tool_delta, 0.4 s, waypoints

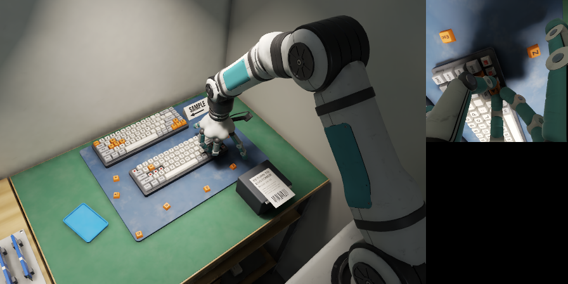R 52 841 704, -2 100 0, -59 -1 -81, 12, tips 0 -15 146, 96 -31 142, 7 10 145, -9 12 147, -103 -33 138. Base. Camera 895, 4 75 65, 100 -5 0

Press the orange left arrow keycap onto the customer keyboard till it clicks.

R500499495500500500505t500498500i504499497m501502500r498501500l498499498 B500500500
